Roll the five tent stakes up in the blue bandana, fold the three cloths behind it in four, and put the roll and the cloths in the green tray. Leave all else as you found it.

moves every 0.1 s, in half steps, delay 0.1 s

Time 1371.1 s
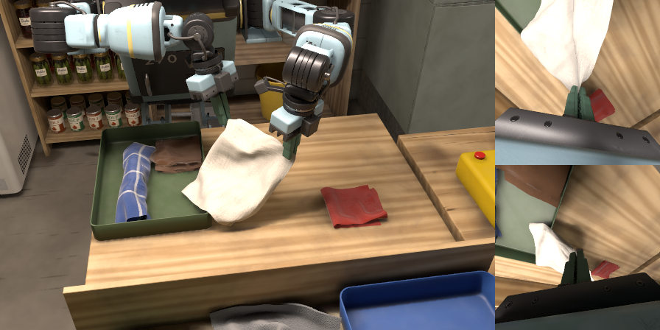C538 R482661501525596487562495578002e392609514 L519659471489599509564500577002e547621538

R504460486499470504500 L534458529502470502500
R504460486499468504500 L532460531502470502500
R504460486499468504500 L532460531502470502500
R504462486499470506500 L530460530502468502500e534476533
R504464488499470506500 L526462530502468502500e532482533
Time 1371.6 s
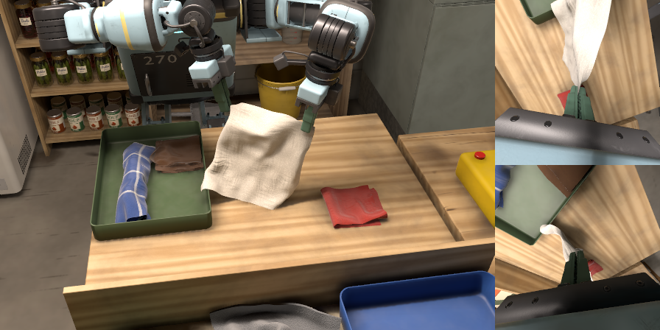C538 R484650497524597493537497593002e396608515 L528647479484599506539500592002e558617546

R504468488499470504500 L522468531502470502500e530488530
R504474488500470502500 L518474535502470500500
R504476488498472502500 L513476536500470500500
R503478490498472502500e515494506 L511478536500470502500
R503480490500470502500e521492507 L511480536501470504500
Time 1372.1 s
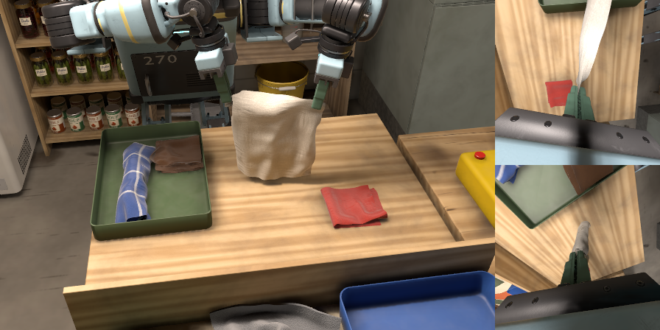C538 R484642494523597498511499599002e400606516 L533640489482598502511501599002e566615555

R504480488499470504500 L509480536501470504500
R504480488498472502500 L509478536500472502500
R503482490498474502500 L510480532500474502500
R501488494500484502500 L505488521502482500500
hold
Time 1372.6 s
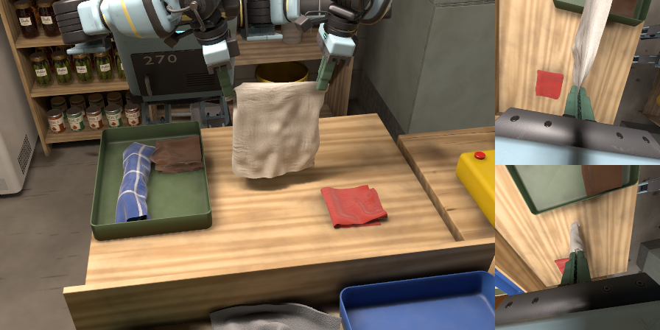C538 R485637492521598503487500599002e406605518 L535635497479598497487500599002e572614563

hold
L500500498
hold
hold
hold
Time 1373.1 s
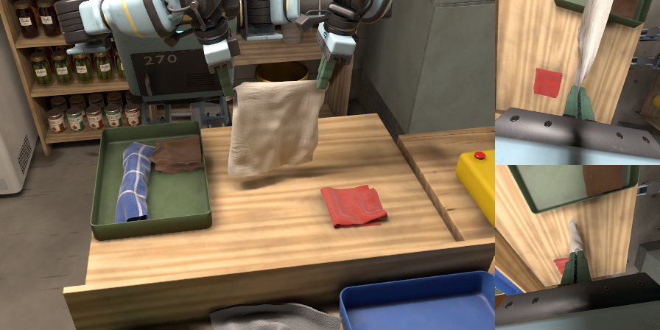C538 R485637492521598503487500599002e406605518 L535635497480598498487500599002e572614563

hold
hold
hold
hold
hold
